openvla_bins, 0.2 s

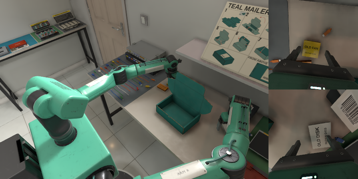R 537 218 938, 10 73 68, 99 -9 -5, 96. L 303 -60 1261, 24 62 75, 56 54 -63, 88. Base. Camera 895, -10 -72 -69

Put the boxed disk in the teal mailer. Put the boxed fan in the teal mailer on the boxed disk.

133 127 128 128 129 129 223 126 129 130 128 128 128 205 128 128 128
